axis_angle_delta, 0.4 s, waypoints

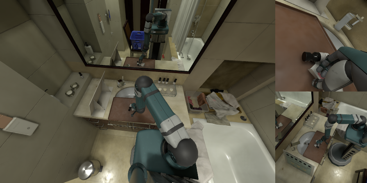R 425 277 799, -2 -2 -100, 82 58 -3, 17, tips 15 35 124, 21 68 125, 4 66 125. Base. Head 8 55. Camera 11 183 1755, 57 8 -82, 14 -99 0

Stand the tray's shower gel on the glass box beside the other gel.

position: -0.4 -0.3 -0.7; rotation: -0.59 0.81 -0.01 1.1; gripper: 1.2; thumb: 0.0 0.5 0.0; index: 0.0 -0.1 0.0; middle: 0.1 -0.1 0.0
base: 0.0 0.0 0.0
head: 0.0 -0.1
